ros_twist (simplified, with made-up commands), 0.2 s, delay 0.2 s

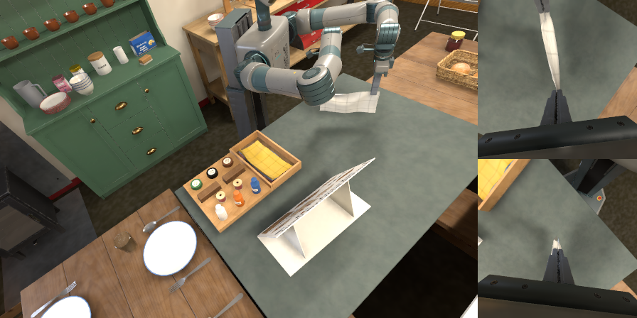R 391 -87 194, 0 0 -100, -23 97 0, 2. L 582 -41 194, 0 0 -100, -23 97 0, 2. Base. Camera 666 -1117 985, -45 49 -75, 85 48 -19

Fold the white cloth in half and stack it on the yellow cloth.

right_twist: {linear: {x: 0.000, y: 0.000, z: 0.000}, angular: {x: 0.00, y: 0.00, z: 0.00}}
right_gripper: {position: 0.003}
left_twist: {linear: {x: 0.000, y: 0.000, z: 0.000}, angular: {x: 0.00, y: 0.00, z: 0.00}}
left_gripper: {position: 0.003}
cmd_vel: {linear: {x: -0.004, y: 0.000}, angular: {z: -0.02}}
